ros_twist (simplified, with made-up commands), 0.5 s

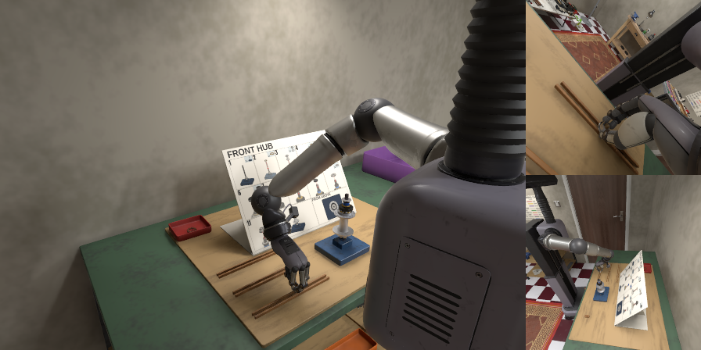R 372 -135 39, 0 0 -100, -99 16 0, 9, tips 12 27 105, 20 49 107, 5 49 105, -8 34 52. Base. Camera -14 341 549, 67 -65 -37, -70 -72 -1

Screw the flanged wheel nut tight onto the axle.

twist: {linear: {x: 0.011, y: -0.106, z: 0.152}, angular: {x: 0.00, y: 0.00, z: 0.02}}
gripper: {position: 0.000}
thumb: {thumb_x: 0.002, thumb_y: 0.002, thumb_z: -0.001}
index: {index_x: 0.000, index_y: -0.002, index_z: -0.001}
middle: {middle_x: 0.000, middle_y: 0.000, middle_z: 0.000}
ring: {ring_x: 0.000, ring_y: 0.002, ring_z: -0.003}
cmd_vel: {linear: {x: 0.000, y: 0.000}, angular: {z: 0.000}}
